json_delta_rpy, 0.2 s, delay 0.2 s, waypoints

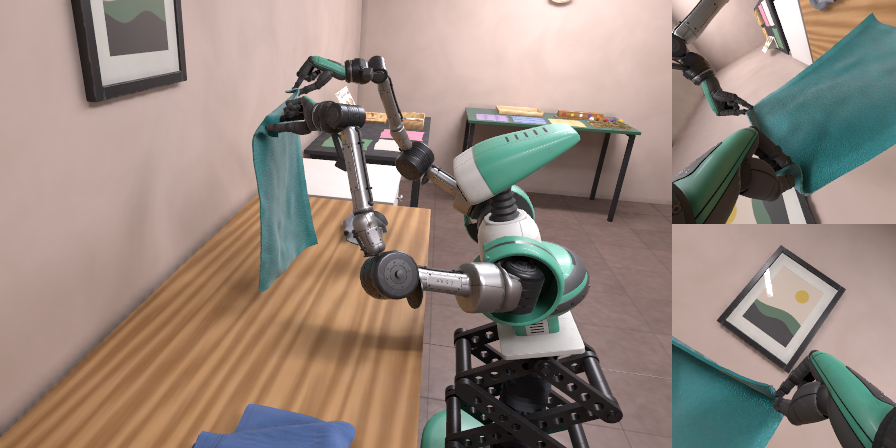R 676 -116 1355, 72 17 -68, 66 13 74, 0, tips 14 37 125, 17 51 126, 7 45 63, -10 43 56, -22 41 51. L 666 117 1298, 98 1 -20, 0 100 1, 0, tips 14 -36 125, 24 -51 126, 3 -50 127, -10 -43 56, -22 -42 51. Base. Camera 298 1209 1540, 18 -90 -39, -98 -21 3

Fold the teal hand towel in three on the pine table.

{"right": {"position": {"x": 5.2, "y": -5.0, "z": -20.0}, "rotation": {"roll": -0.5, "pitch": 0.8, "yaw": -0.1}, "thumb": {"thumb_x": 2.4, "thumb_y": 19.8, "thumb_z": -7.1}, "index": {"index_x": 3.5, "index_y": -20.0, "index_z": -9.0}, "middle": {"middle_x": 0.0, "middle_y": 0.0, "middle_z": -0.1}, "ring": {"ring_x": -0.1, "ring_y": 0.2, "ring_z": -0.2}, "little": {"little_x": 0.6, "little_y": -0.6, "little_z": 0.7}}, "left": {"position": {"x": 18.7, "y": 8.0, "z": 30.0}, "rotation": {"roll": 0.0, "pitch": -5.2, "yaw": 0.3}, "thumb": {"thumb_x": 3.2, "thumb_y": -22.5, "thumb_z": -7.9}, "index": {"index_x": -2.7, "index_y": 11.8, "index_z": -4.9}, "middle": {"middle_x": 1.6, "middle_y": 11.3, "middle_z": -5.5}, "ring": {"ring_x": -0.1, "ring_y": -0.2, "ring_z": -0.2}, "little": {"little_x": 0.4, "little_y": 0.2, "little_z": 0.3}}, "base": {"forward": -0.1, "left": 0.6, "turn_left": 0.0}}
